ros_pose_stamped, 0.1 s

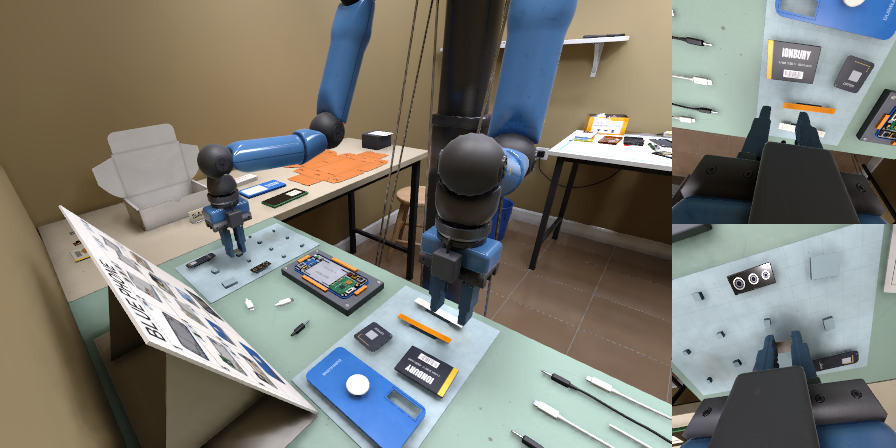R 533 -242 840, 0 0 -100, 100 -6 0, 21. L 451 282 903, 0 0 -100, 0 -100 0, 34. Base. Camera 834 442 1252, -61 -64 -46, -70 71 -6
right_pose: {position: {x: 0.5331, y: -0.2417, z: 0.8398}, orientation: {x: 0.728, y: 0.686, z: 0.000, w: 0.001}}
right_gripper: {position: 0.0207}
left_pose: {position: {x: 0.4508, y: 0.2818, z: 0.9025}, orientation: {x: -1.000, y: -0.001, z: -0.002, w: 0.001}}
left_gripper: {position: 0.0340}
base: {forward: 0.0000, left: 0.0000, turn_left: 0.000}

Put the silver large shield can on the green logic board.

right_pose: {position: {x: 0.5333, y: -0.2417, z: 0.8432}, orientation: {x: 0.728, y: 0.686, z: 0.000, w: 0.000}}
right_gripper: {position: 0.0109}
left_pose: {position: {x: 0.4507, y: 0.2818, z: 0.9026}, orientation: {x: -1.000, y: -0.001, z: -0.002, w: 0.001}}
